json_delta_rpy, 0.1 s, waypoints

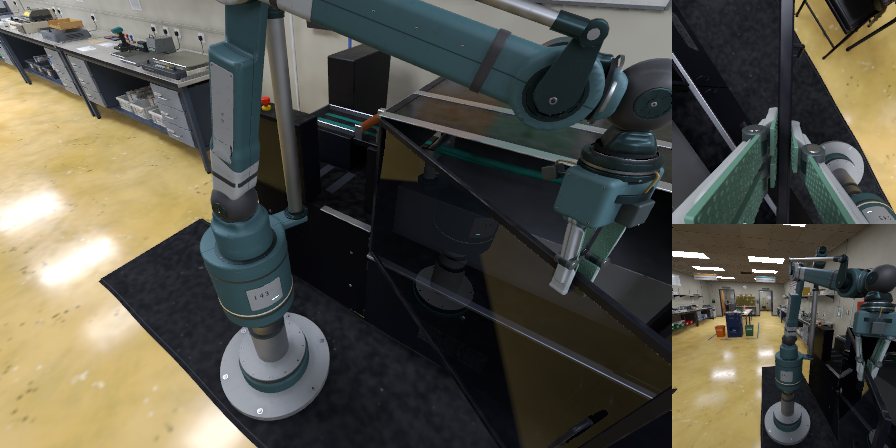R 774 377 1216, 14 -2 -99, -18 -98 0, 12. Camera 875 -155 1660, -65 40 -65, 53 85 -1

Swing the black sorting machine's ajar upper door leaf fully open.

{"arm": {"position": {"x": -14.8, "y": -63.3, "z": 0.0}, "rotation": {"roll": 0.1, "pitch": 0.0, "yaw": -5.6}, "grip": 0.00}}
